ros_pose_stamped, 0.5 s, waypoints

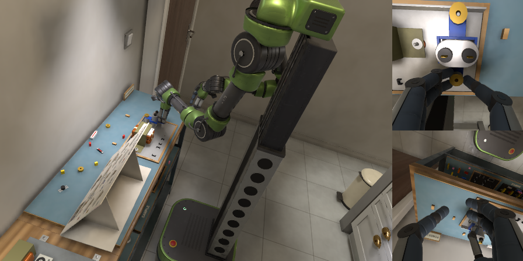R 289 -262 142, 34 0 -94, -38 91 -14, 29, tips 0 -24 145, 12 22 146, -12 22 147. L 404 -139 81, 0 -1 -100, -7 -100 1, 15, tips 0 17 145, 12 -15 146, -12 -15 146. Base. Camera 135 1051 1021, 6 -78 -62, -95 -23 21
right_pose: {position: {x: 0.2891, y: -0.2619, z: 0.1424}, orientation: {x: -0.203, y: 0.964, z: -0.038, w: 0.169}}
right_gripper: {position: 0.0286}
right_thumb: {thumb_x: 0.0000, thumb_y: -0.0235, thumb_z: 0.1451}
right_index: {index_x: 0.0115, index_y: 0.0222, index_z: 0.1465}
right_middle: {middle_x: -0.0115, middle_y: 0.0222, middle_z: 0.1465}
left_pose: {position: {x: 0.4037, y: -0.1388, z: 0.0806}, orientation: {x: 0.999, y: -0.034, z: 0.001, w: 0.005}}
left_gripper: {position: 0.0149}
left_thumb: {thumb_x: 0.0000, thumb_y: 0.0169, thumb_z: 0.1453}
left_index: {index_x: 0.0115, index_y: -0.0153, index_z: 0.1462}
left_middle: {middle_x: -0.0115, middle_y: -0.0148, middle_z: 0.1458}
base: {forward: 0.0000, left: 0.0000, turn_left: 0.000}

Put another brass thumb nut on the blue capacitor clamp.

right_pose: {position: {x: 0.2888, y: -0.2621, z: 0.1425}, orientation: {x: -0.203, y: 0.964, z: -0.038, w: 0.169}}
right_gripper: {position: 0.0298}
right_thumb: {thumb_x: 0.0000, thumb_y: -0.0236, thumb_z: 0.1450}
right_index: {index_x: 0.0115, index_y: 0.0221, index_z: 0.1463}
right_middle: {middle_x: -0.0115, middle_y: 0.0221, middle_z: 0.1463}
left_pose: {position: {x: 0.4038, y: -0.1390, z: 0.0803}, orientation: {x: 0.999, y: -0.043, z: 0.001, w: 0.006}}
left_gripper: {position: 0.0389}
left_thumb: {thumb_x: 0.0000, thumb_y: 0.0287, thumb_z: 0.1453}
left_index: {index_x: 0.0115, index_y: -0.0295, index_z: 0.1463}
left_middle: {middle_x: -0.0115, middle_y: -0.0287, middle_z: 0.1459}
base: {forward: -0.0001, left: 0.0001, turn_left: 0.000}
